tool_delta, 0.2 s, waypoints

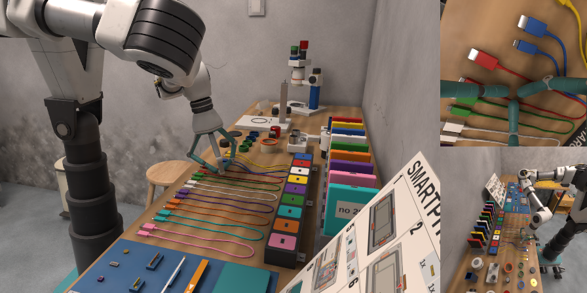R 2 421 843, 25 96 -9, 91 -26 -33, 13, tips 0 -14 169, 11 6 167, -11 6 167. Base. Camera 409, 0 36 93, 100 1 0

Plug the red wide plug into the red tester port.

R526499496500500500499t500500499i500500500m500500500 B500500500
